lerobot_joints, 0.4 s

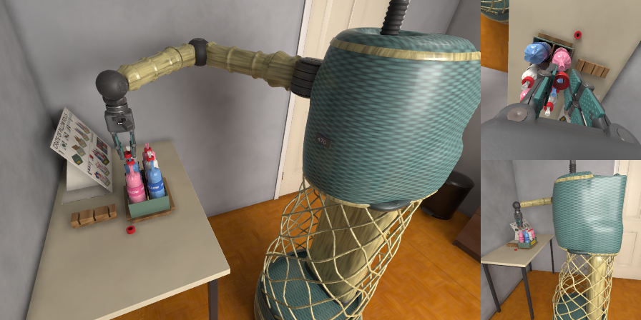R joints 96 67 81 107 92 86 -45, 699 -405 278, 0 1 -100, 100 -9 0, 25. Torso joints 735. Base. Camera 743 433 737, -44 -72 -54, -87 49 5
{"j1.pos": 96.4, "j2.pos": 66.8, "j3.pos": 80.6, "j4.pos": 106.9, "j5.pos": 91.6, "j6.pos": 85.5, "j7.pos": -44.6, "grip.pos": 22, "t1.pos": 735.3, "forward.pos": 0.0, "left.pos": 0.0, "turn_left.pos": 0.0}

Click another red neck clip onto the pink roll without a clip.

{"j1.pos": 95.7, "j2.pos": 66.1, "j3.pos": 80.0, "j4.pos": 107.1, "j5.pos": 91.0, "j6.pos": 84.5, "j7.pos": -43.8, "grip.pos": 14, "t1.pos": 735.3, "forward.pos": 0.0, "left.pos": 0.0, "turn_left.pos": 0.0}
